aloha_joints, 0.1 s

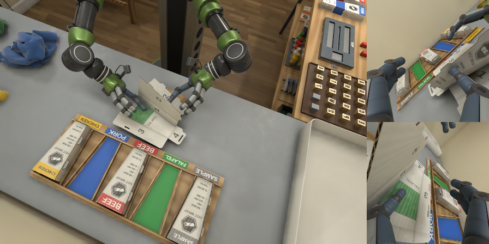R joints -32 29 46 45 -75 -43, 517 269 82, 11 95 -29, 60 17 78, 89, tips 0 -54 145, 12 53 147, -12 53 147. L joints 55 -14 106 55 -98 -28, 448 385 144, 97 -10 -22, -22 -74 -64, 90, tips 0 54 145, 12 -53 147, -12 -53 147. Torso joints 692. Base. Camera 722 564 676, -40 -21 -89, -59 80 7
[0.966, -0.243, 1.858, 0.956, -1.707, -0.490, 0.71, 0.000, 0.054, 0.145, 0.012, -0.053, 0.147, -0.012, -0.053, 0.147, -0.566, 0.508, 0.808, 0.791, -1.307, -0.746, 0.71, 0.000, -0.054, 0.145, 0.012, 0.053, 0.147, -0.012, 0.053, 0.147, 0.692, 0.000, 0.000, 0.000]

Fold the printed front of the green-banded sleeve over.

[0.886, -0.234, 1.870, 0.994, -1.696, -0.222, 0.71, 0.000, 0.053, 0.146, 0.012, -0.053, 0.147, -0.012, -0.053, 0.146, -0.566, 0.505, 0.807, 0.788, -1.306, -0.748, 0.77, 0.000, -0.061, 0.144, 0.012, 0.053, 0.146, -0.012, 0.053, 0.146, 0.691, 0.000, 0.000, 0.000]
